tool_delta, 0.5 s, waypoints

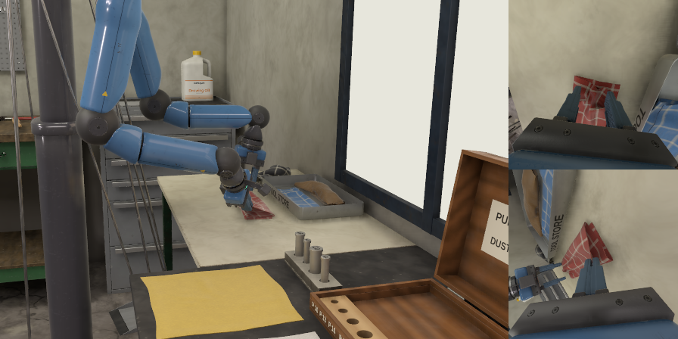R -16 451 1496, 23 70 68, -23 72 -66, 2. L -31 452 1727, -20 98 -6, 96 21 19, 45. Base. Camera 1289, 0 23 97, 100 -1 0

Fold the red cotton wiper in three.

R500500500500500500498 L500490499499500501509
